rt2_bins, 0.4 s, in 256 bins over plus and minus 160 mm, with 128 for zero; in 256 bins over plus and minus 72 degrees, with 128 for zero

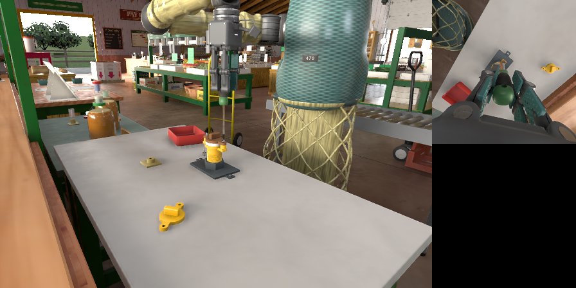R 732 -112 255, 0 0 -100, 100 -5 0, 28. Camera 1374 209 331, -84 -45 -32, -48 88 2

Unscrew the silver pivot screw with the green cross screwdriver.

0 127 128 128 128 128 50 221
